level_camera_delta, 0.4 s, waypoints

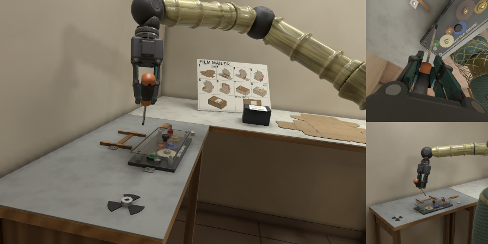R -86 118 689, 7 94 -33, 98 -1 19, 26. Base. Camera 293, 2 25 97, 100 -9 0

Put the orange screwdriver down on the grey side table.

R490518450528457511474
